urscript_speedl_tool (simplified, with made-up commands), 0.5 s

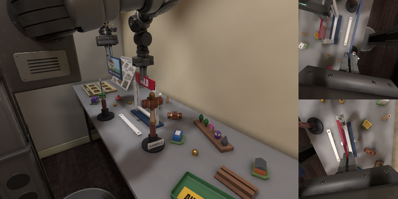R -40 233 866, -3 100 4, 84 0 53, 4. L -220 123 899, 14 97 -22, -84 0 -54, 4. Camera 489, -1 39 92, 100 3 0

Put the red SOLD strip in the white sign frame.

right: speedl(in_tool([0.004, 0.000, 0.023, 0.00, -0.07, 0.00]), a=5)
right: rq_move(255)
left: speedl(in_tool([0.000, 0.000, 0.000, 0.00, 0.00, 0.00]), a=5)
left: rq_move(255)
